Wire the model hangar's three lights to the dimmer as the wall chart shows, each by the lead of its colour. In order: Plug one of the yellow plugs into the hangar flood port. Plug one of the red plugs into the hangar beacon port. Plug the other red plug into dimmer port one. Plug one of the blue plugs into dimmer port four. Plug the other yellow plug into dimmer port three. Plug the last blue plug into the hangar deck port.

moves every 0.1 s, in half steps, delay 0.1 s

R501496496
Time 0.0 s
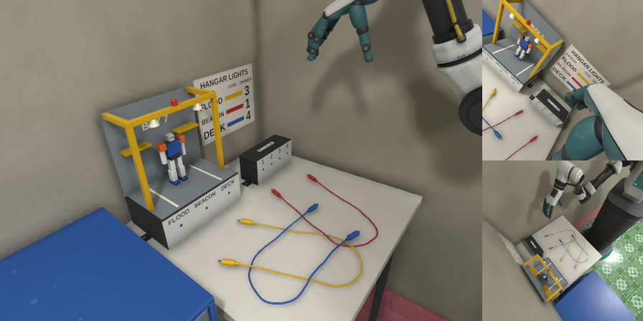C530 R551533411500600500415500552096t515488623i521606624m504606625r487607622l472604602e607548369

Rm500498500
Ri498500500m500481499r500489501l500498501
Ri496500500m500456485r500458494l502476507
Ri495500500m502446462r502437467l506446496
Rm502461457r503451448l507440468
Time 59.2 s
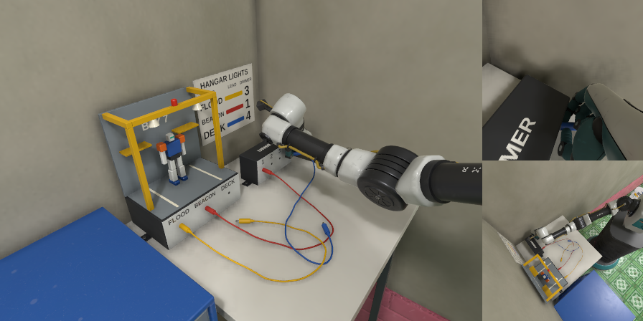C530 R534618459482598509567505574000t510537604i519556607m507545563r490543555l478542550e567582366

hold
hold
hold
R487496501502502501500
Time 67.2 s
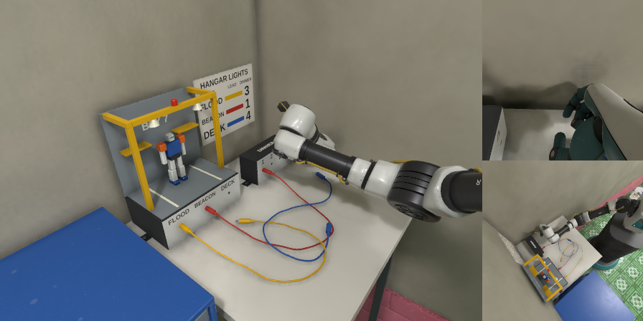C530 R550618450487595529592501539013t517527606i518567608m507543574r490540566l479539559e585590365

R520494428493500517500
R513496442493500512500
R506496465494500508500
hold
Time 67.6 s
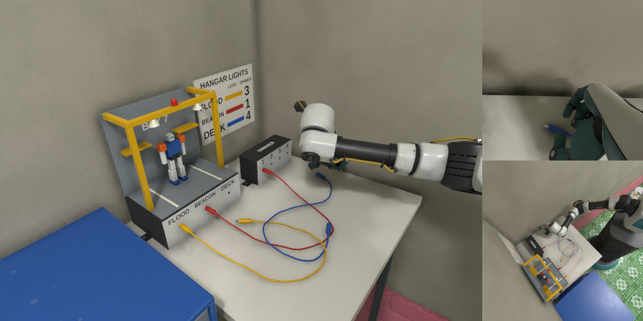C530 R554618438477594526592511539013t517527606i518567608m507544574r490540566l479539559e609579371

hold
hold
R501496498
hold
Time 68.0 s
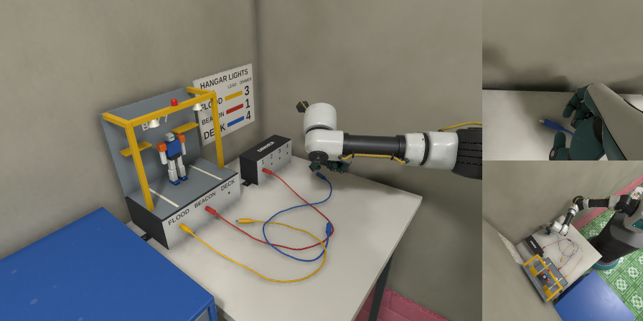C530 R554618435475594524591514538013t517527606i518567608m507544574r490540566l479539559e612574372

R501494496
R505490494502498494500
R507486490503496492500
hold
R504492495
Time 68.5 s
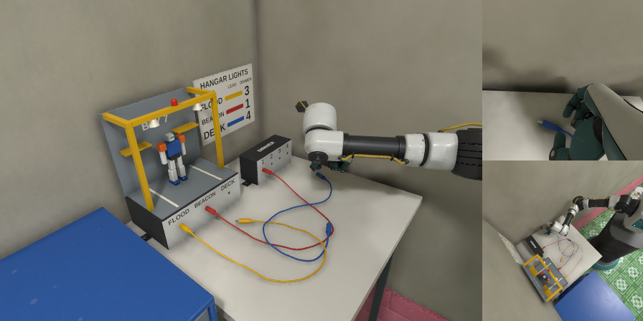C530 R554617435477594524591512539013t517527606i518567608m507544574r490540566l479539559e612575372

R502496497501500498500
hold
R501496496500500500500
hold
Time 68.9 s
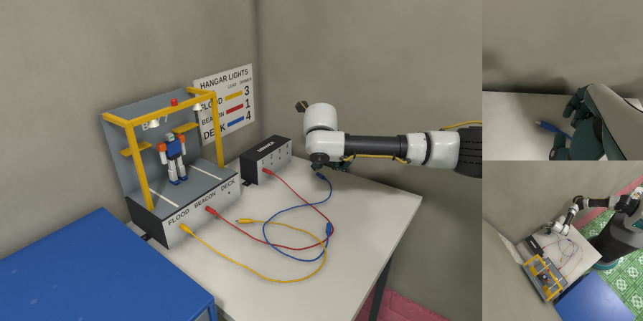C530 R555617434479594525591510540013t517527606i518567608m507544574r490540566l479539559e613574372

hold
hold
R501500498
Re489522487
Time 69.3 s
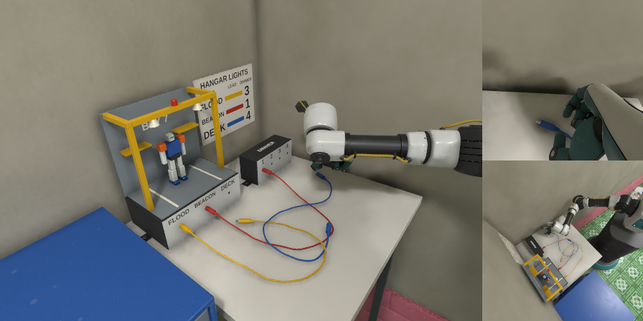C530 R555616434478594525591510540013t517527606i518567608m507544574r490540566l479539559e613573372

Re484528478
Re480524473
Re480518473
R502496497e482510477
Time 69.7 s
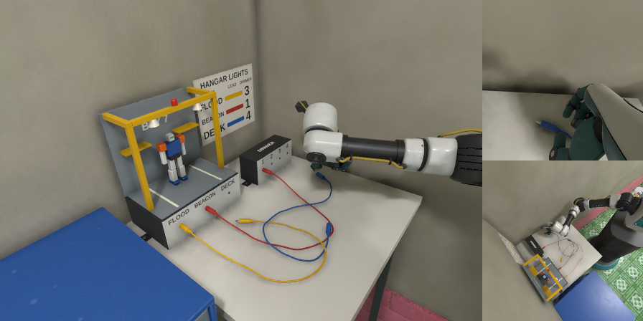C530 R555616434478594524591511540013t517527606i518567608m507544574r490540566l479539559e611577369

Re486504482
hold
hold
hold
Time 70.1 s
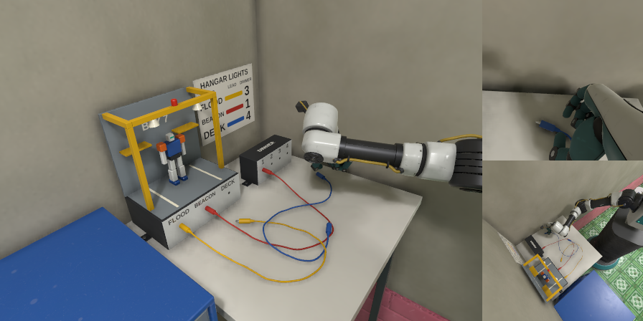C530 R555617434478594524591511540013t517527606i518567608m507544574r490540566l479539559e608578366

hold
hold
hold
R506486492502498494500
R509478487505496489500
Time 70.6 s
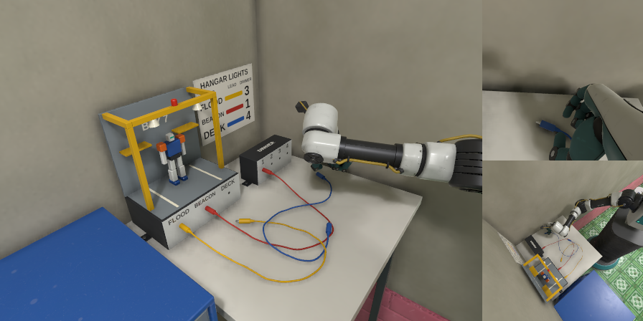C530 R555616434478594525591510540013t517527606i518567608m507544574r490540566l479539559e608578366

R512476484508494486500
R511480485507496488500
R507486490504498491500
hold
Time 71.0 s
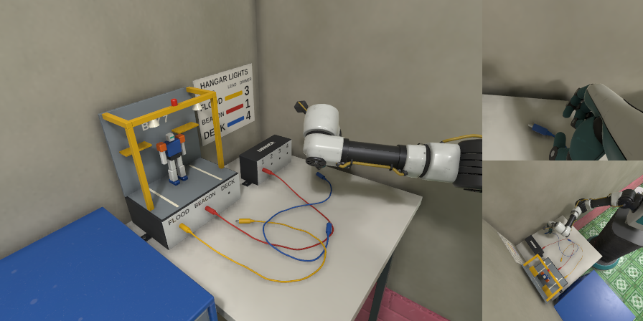C530 R557613432486595528590501543013t517527606i518567608m507544574r490540566l479539559e610578365

hold
hold
R502496497
R501498498
R496512512
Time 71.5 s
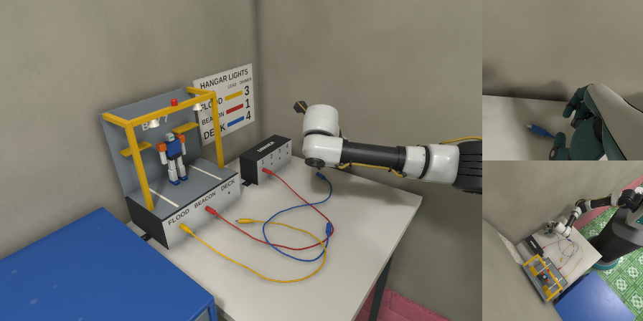C530 R557613432487595529590500543013t517527606i518567608m507544574r490540566l479539559e609579365

R489532525
R485552531
R484562528
R489556519
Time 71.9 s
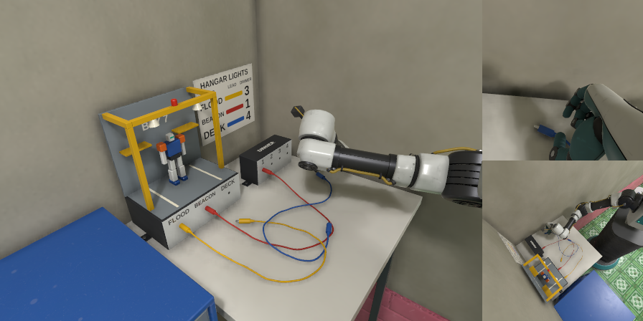C530 R556617435487595528590500543013t517527606i518567608m507544574r490540566l479539559e603584362

R495544506
R500522500
hold
hold
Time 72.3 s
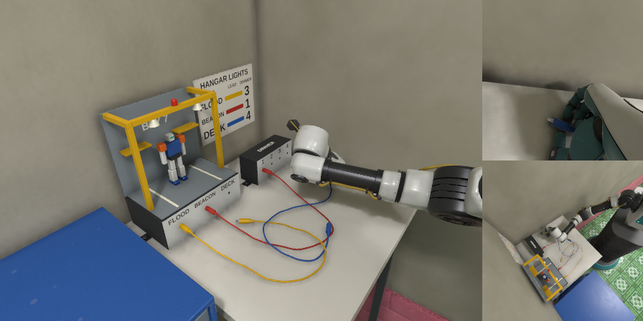C530 R554628439487595528590500543013t517527606i518567608m507544574r490540566l479539559e597589358

hold
hold
Rt500505500i500495500
R501498498499498502500
Ri500495500
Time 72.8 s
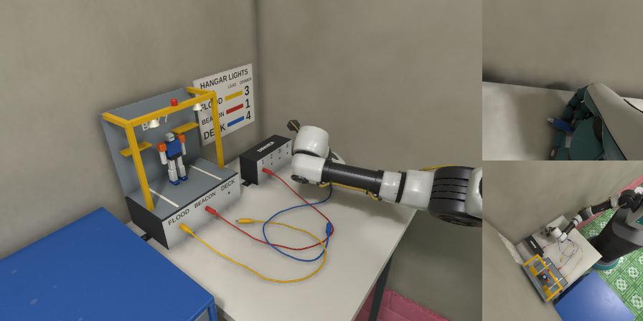C530 R554628439486595529590500543010t517529606i518564608m507544574r490540566l479539559e597589358

R501498498500496500500i500495500
hold
Rt500502500i501495500
R501498498500498500500t500503500i501495500
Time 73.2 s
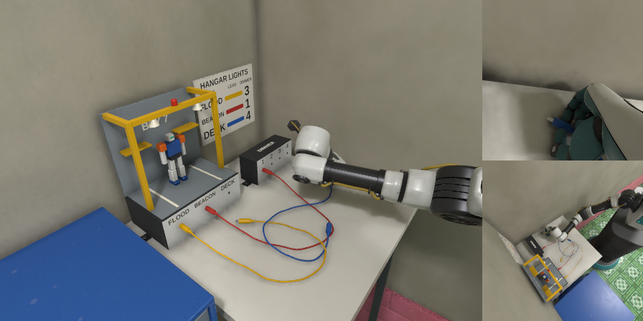C530 R554628439486595528589500545004t518532606i518559608m507544574r490540566l479539559e598589359

Ri500498500
R501498498500496500500t501505498i501495497m500500499r500500499l500500499
R500496497t501511494i502490493m500500497r500500497l500500498
R500480497t502516491i503485490l501500497
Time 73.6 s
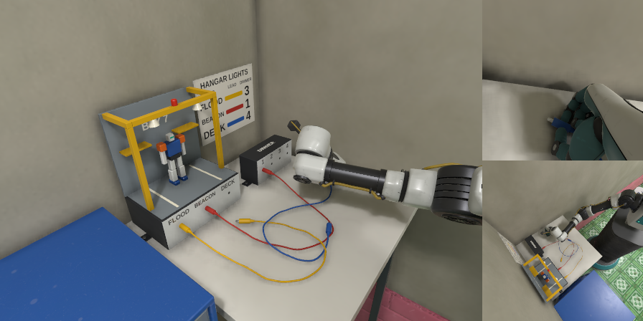C530 R554628439485595528589500546001t518534606i519557607m507544573r490540565l479539559e599589359

R501456498t501513493i502487492m500500497r500500497
R498426503500494503500t501510496i502490495m500500497r500500497l501501498
R495412506499484502500t500506497i500493497m500500497r500500497l501501498
R489424519498468503500t501507496i499492496m500500497r500500497l500500498
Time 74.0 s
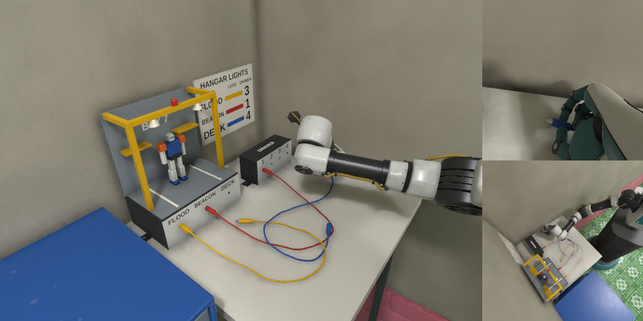C530 R554622439485595527588501548000t518535605i521556607m507544570r490540562l479539556e601586361

R482456529496454505500t501507497m500500497r500500497l500500498
R476492532496450505500i501493496m500500497l500500498
R473516530496454505500t502508496i502492496m500500497r500501498l500501498
R476532522498470503500t502510495i502490495
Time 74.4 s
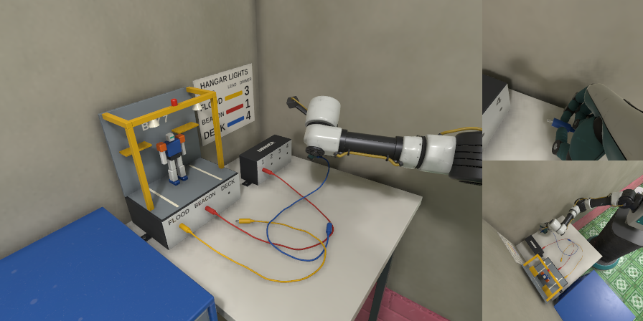C530 R550612444476595520573504569000t517535606i519556607m507544566r490540558l479540553e608575367

R485534514499484502500t502512494i502489494m500501498l500501499
R492522504t502513493i502487492r499501499l500501499
R497508500t501509496i501491495m500501498
Rt501507497i501493497r500501499l500501499
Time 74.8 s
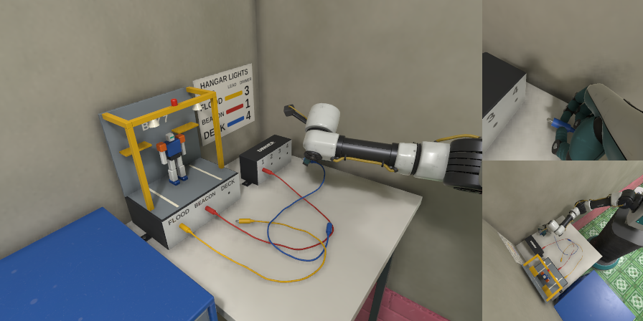C530 R546619447472595515562506578000t518535606i519556607m507545563r490541557l478541551e606578366

Ri501493496r500502499
hold
R494494505502504501500m500500501
R480492520500512500500
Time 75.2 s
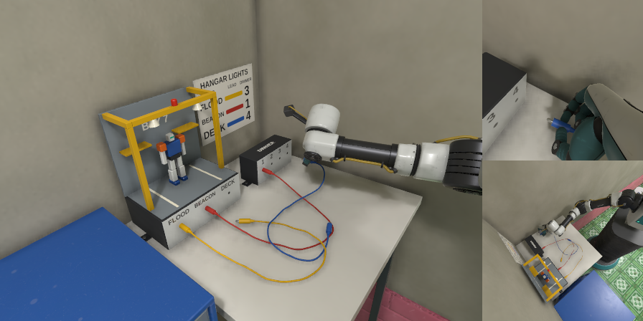C530 R546619447472595515562505578001t518535606i519556608m507545562r490543556l478542551e606579366

R468490531500518500500
R459490532498518499500t501508496
R463492527t501510494i502490494
R473494520501506498500t502512494i503489493
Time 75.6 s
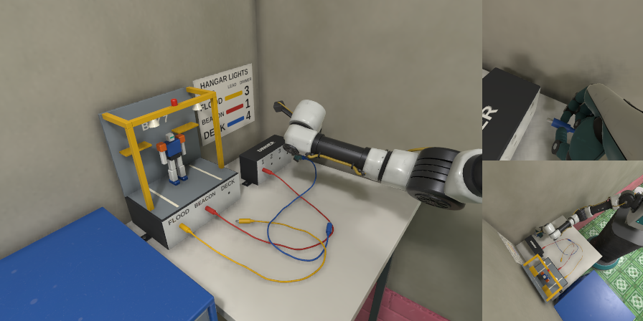C530 R540618453474595517570506571001t518535606i519556608m507545563r490543556l478542551e589582364

R483494513t502513493i503487492
R490494507t501509496i502491495m500500499
R491494506t501507497i502493496
R492496504
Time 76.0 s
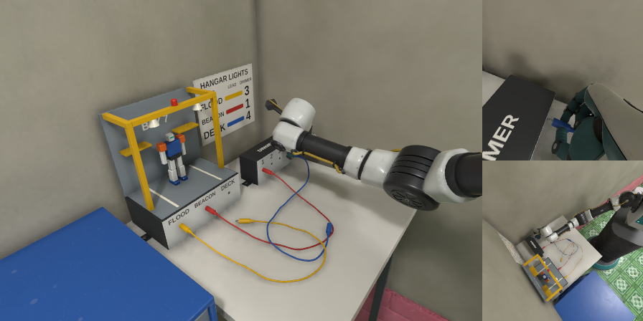C530 R537618456475595518571505570001t518535606i519556608m507545562r490543556l478542551e578580363

R493496502i501493496
Rt501508496i500492495m500500501
Rt502510495i501490494
Rt502512494i502489493
